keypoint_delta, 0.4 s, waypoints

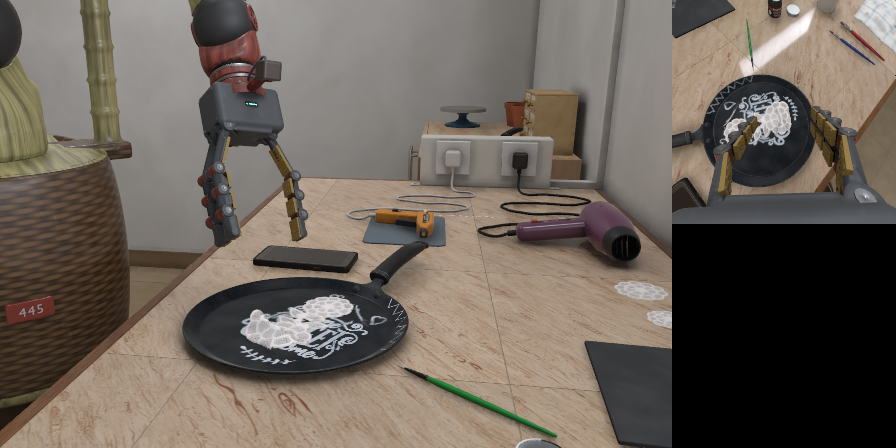R -87 204 706, 21 84 -50, -79 -16 -60, 86. Camera 1097, 0 27 96, 100 0 0

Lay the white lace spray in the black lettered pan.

R496474513535509530462494475
